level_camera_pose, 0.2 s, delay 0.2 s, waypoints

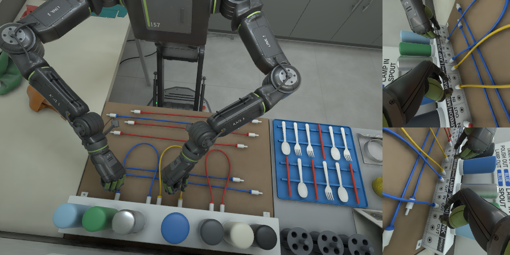R -248 723 100, -33 77 -54, 87 2 -50, 9, tips 16 30 125, 15 65 125, 6 43 74, -10 41 66, -22 39 60. L -23 717 88, 16 79 -59, 96 -1 26, 10, tips 15 -30 124, 15 -65 126, 6 -44 74, -10 -40 66, -22 -39 59. Base. Camera 810, 3 92 40, 100 -3 0
R438681275467577446587502450009t500500500i500500500m500500500r500500500l500500500 L494679272516579441596499526010t500500500i500500500m500500500r500500500l500500500 B500500500

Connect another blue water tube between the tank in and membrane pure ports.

R437680279448577462560501420008 L512680273539578452578499562011t500500501l500501499
